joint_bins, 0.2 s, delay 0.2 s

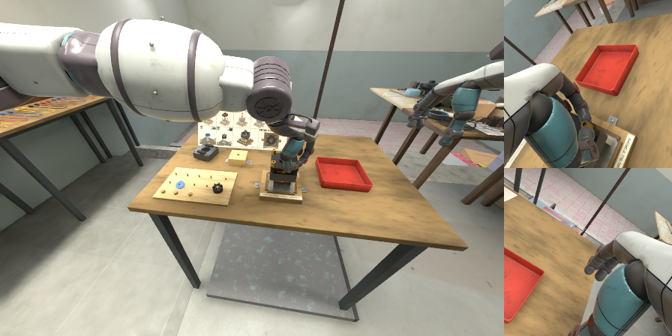R joints -12 105 64 108 83 -70 37, 727 -448 219, -1 0 -100, 100 -5 -1, 90, tips 22 3 153, 34 113 155, 9 113 154. L joints 145 32 -101 117 75 -57 52, 665 -88 118, 0 1 -100, -75 66 1, 0, tips 25 -44 132, 29 -70 135, 9 -54 82. Torso joints 277. Base. Head 4 38. Camera 265 7 418, 79 6 -61, 7 -100 0

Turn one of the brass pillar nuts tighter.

127 128 127 128 127 129 128 193 128 128 128 128 128 128 128 128 128 125 128 128 125 138 133 108 0 128 128 128 128 128 128 128 127 127 130 128 128 128 128 128
